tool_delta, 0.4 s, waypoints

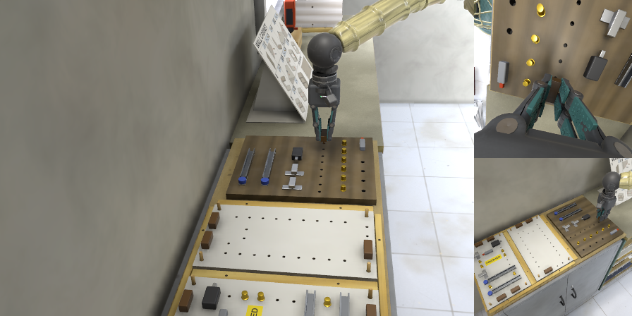R 180 694 1249, 0 100 0, -98 0 20, 16. Base. Camera 777, -4 52 85, 100 9 0

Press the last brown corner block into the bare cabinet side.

R633458482500500500484 B500500500
